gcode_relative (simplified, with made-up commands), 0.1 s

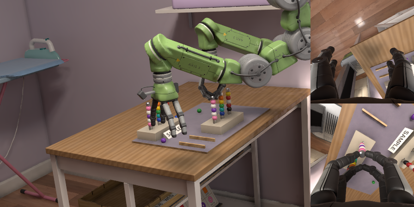R 440 40 147, -1 0 -100, 90 44 -1, 10, tips 18 -12 146, 18 13 146, -18 6 143, -18 -5 143. L 408 435 157, 0 -1 -100, 84 -54 0, 126, tips 18 74 147, 18 -74 147, -18 -74 147, -18 74 147. Base. Camera -432 1773 676, 53 -80 -27, -85 -52 -11

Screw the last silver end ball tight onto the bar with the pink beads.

T1 G91 G1 X-2.7 Y-0.3 Z-0.1 A0.0 B0.0 C-6.8 S0.0
